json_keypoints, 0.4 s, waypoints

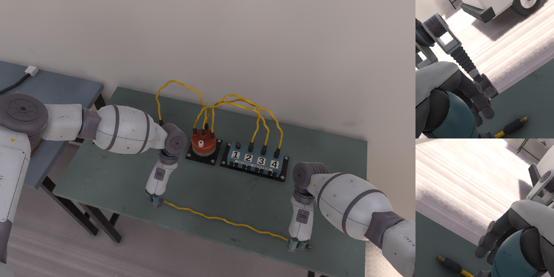R 535 -350 66, -2 0 -100, -100 3 2, 20, tips 21 38 153, 34 78 155, 9 79 154. L 553 154 64, -1 1 -100, 100 -5 -1, 20, tips 21 -38 153, 34 -79 155, 9 -78 154. Camera 143 -172 1149, 53 17 -83, 29 -96 -2
{"right": {"points": [537.7, -350.0, 186.2, 555.5, -350.7, 65.8, 515.3, -349.5, 66.6], "thumb": [21.2, 37.6, 153.5], "index": [33.9, 77.7, 155.1], "middle": [9.2, 78.6, 154.3]}, "left": {"points": [553.8, 152.7, 184.0, 572.8, 153.2, 63.9, 533.2, 155.0, 64.2], "thumb": [21.0, -38.1, 153.1], "index": [34.1, -78.5, 154.6], "middle": [9.0, -77.8, 154.0]}}

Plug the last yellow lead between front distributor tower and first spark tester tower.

{"right": {"points": [539.3, -376.3, 158.6, 556.9, -377.7, 38.3, 517.5, -376.4, 39.0], "thumb": [21.2, 37.9, 153.4], "index": [34.0, 76.4, 154.0]}, "left": {"points": [553.3, 175.2, 157.7, 572.3, 175.7, 37.6, 532.9, 177.5, 37.8], "thumb": [21.1, -38.9, 153.8]}}
